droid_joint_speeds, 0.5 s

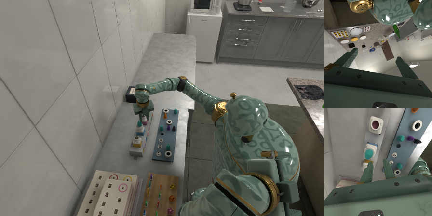R joints 104 62 -77 98 -135 131 65, 505 -358 1016, 1 0 -100, -97 -24 -1, 29. L joints 118 4 9 83 -132 -144 32, 183 265 1436, -84 -25 -48, -5 -84 54, 110. Torso joints 258. Base. Camera 483 421 1846, -8 -72 -69, -99 11 0

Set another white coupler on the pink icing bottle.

[-0.48, 0.30, 0.07, 0.73, 0.13, -0.48, 0.13, 0.74, 0.00, 0.00, 0.00, 0.00, 0.00, 0.00, 0.00, 0.00, 0.000, 0.000, 0.000, 0.000]
